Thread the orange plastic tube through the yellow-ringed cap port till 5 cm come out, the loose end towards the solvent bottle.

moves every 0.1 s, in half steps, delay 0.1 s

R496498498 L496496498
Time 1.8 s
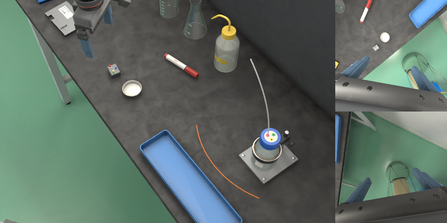C558 R421707295500600500467500406110e377668178 L446724446500600500467500406110e335645504

hold
L498498500
L500500502
L500504504498500500500
L500506506496502500500e512524512
L500508510496502498500e512534516
L502512512496502498500e514532514
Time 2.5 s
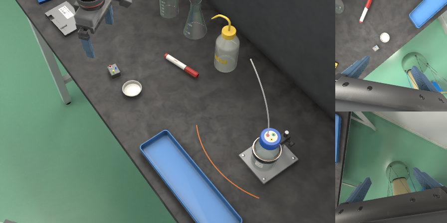C558 R421707295500600500467500406110e377668178 L447725447500600498466498406110e335647505

L504514510496502500500e516532516
L504516510496502500500e518538516
L506518512496502498500e516542518
L506524512494504498500e516546518
L508526510492504500500e520552520
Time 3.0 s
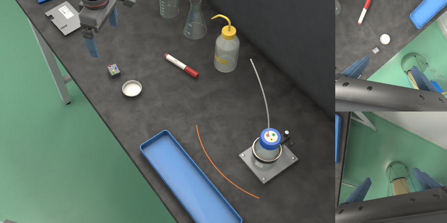C558 R421707295500600500467500406110e377668178 L449730451500600494464495407110e335655509

L510528510494504500500e524556520
L512532510494506500500e528558518
L514536506492508500500e526558518
L516538504492508498500e528562516
L518538502494508498500e530564516
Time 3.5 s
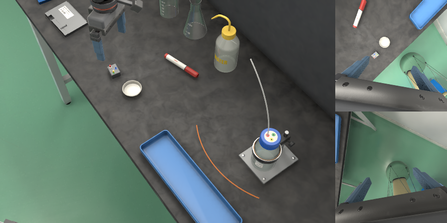C558 R421707295500600500467500406110e377669178 L452740454500599487459488409110e338669514

L518542496494510500500e536566514
L520542492494510500500e542564510
L524544490494510498500e542564508
L526544486494512498500e544564506
L526544482494514498500e550564502
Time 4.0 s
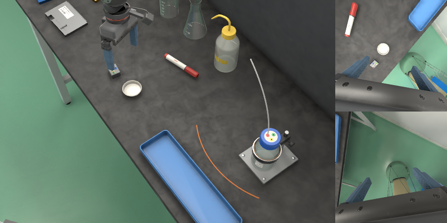C558 R421707295500600500467500406110e377668178 L459752453499598480451482415110e345684517

L528542478494514498500e550560500
L530542474496516498500e556556496
L530540472498516498500e560552492
L532538466498516498500e562550490
L534536464498518498500e566542486
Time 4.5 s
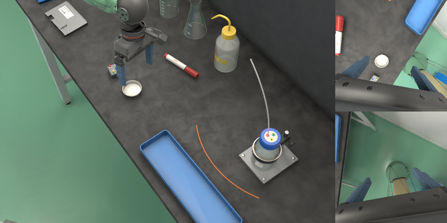C558 R421707295500600500467500406110e377669178 L467765447497597476439479423110e356699517

L534532464498518498500e564538486
L534530460500518498500e566536484
L536524460502518496500e568528480
L536522460502518496500e568522476
L534518460502518496500
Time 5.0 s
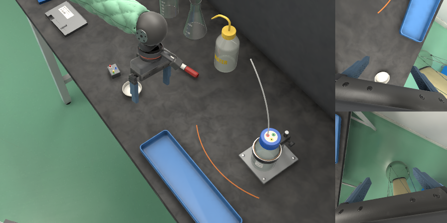C558 R421707295500600500467500406110e377668178 L478775437494597476427480435110e371708514

L534516460504520496500
Re508506506 L536512460506520496500e566512470
L534508464506518496500e564506472
L538504462506520494500e566500468
Re506504504 L536502462506518494500e564492466
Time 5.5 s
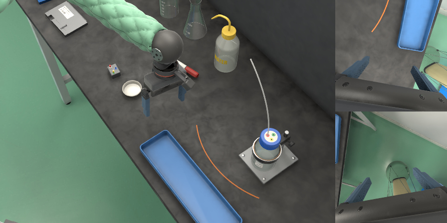C558 R421707295500600500467500406110e377668178 L487779427493598480416484448110e386711508

L530500472508516494500e554490470
L532492472508516494500e556488468
Re506502504 L528492474508514496500e552484468
L526494478508514496500e548482468
L526488482508512496500e542482472
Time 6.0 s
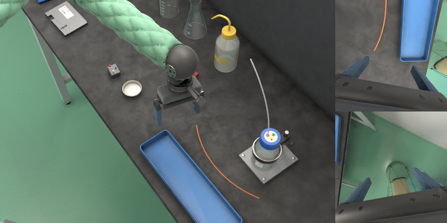C558 R421707295500600500467500406110e376668178 L497780419495599488408490461110e398708501

L522488484508512496500e538484474
L520490486508510496500e536482474
L520488486506510496500e538482472
L518488490506508496500e534484474
L514488492506508496500e528488478
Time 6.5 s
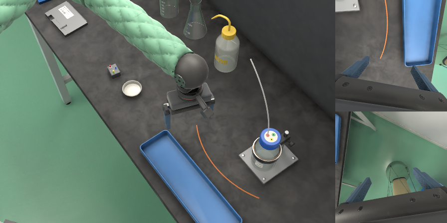C558 R421707295500600500467500406110e376667178 L504778415497600495404496471110e406704496

L510488494506506498500e524486480
L508488494504504498500e522486482
L508488494502504498500
L504492496502504498500
L502496498
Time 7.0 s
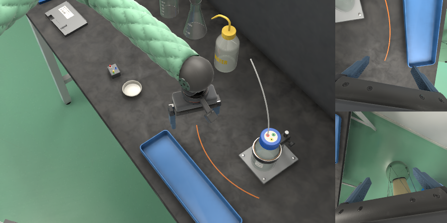C558 R421707295500600500467500406110e376667178 L508776414499600499403499476110e410700493

hold
hold
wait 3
L494492498
hold
hold
